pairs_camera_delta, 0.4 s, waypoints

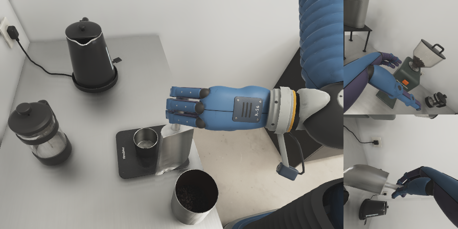R 19 -12 398, -56 -14 82, -83 0 -56, 4, tips 15 34 145, 23 58 142, 5 48 142, -10 49 137. L 106 221 130, -77 -32 56, 59 -69 41, 116, tips 15 27 139, 23 -111 142, 6 -111 142, -11 -112 137. Camera 641, 8 -61 -79

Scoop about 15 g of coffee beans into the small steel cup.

R: position x=+26 y=+33 z=-17 rotation rx=+10.5 ry=-4.0 rz=-8.9 grip=-4 thumb thumb_x=+0 thumb_y=+19 thumb_z=-3 index index_x=-2 index_y=-17 index_z=-8 middle middle_x=+0 middle_y=-5 middle_z=-3 ring ring_x=+1 ring_y=-4 ring_z=-2 | L: position x=+0 y=+0 z=+0 rotation rx=+0.0 ry=-0.1 rz=+0.0
